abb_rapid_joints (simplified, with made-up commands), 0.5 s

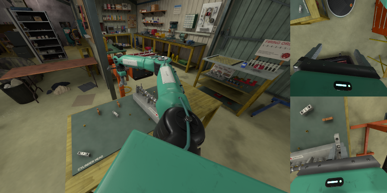R joints 104 70 -110 64 -83 85 -64, 588 -691 218, 1 0 -100, 83 -56 1, 13. L joints 160 55 -115 110 -43 110 -91, 378 296 574, -1 0 -100, -57 82 1, 110. Torso joints 721. Base. Head -66 38. Camera 90 -80 664, 32 -71 -62, -91 -41 0
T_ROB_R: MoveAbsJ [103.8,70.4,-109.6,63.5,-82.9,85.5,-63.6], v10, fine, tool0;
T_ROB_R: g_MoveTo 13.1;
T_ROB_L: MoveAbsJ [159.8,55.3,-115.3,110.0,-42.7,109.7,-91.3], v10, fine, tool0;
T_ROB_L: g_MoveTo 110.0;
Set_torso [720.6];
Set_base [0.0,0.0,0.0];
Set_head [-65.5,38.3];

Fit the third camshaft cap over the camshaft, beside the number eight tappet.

T_ROB_R: MoveAbsJ [111.1,80.7,-111.0,63.9,-86.9,91.1,-76.0], v300, fine, tool0;
T_ROB_R: g_MoveTo 0.0;
T_ROB_L: MoveAbsJ [159.7,55.2,-115.3,109.8,-42.8,109.7,-91.3], v10, fine, tool0;
Set_base [-0.2,-0.1,0.0];
Set_head [-65.4,38.3];
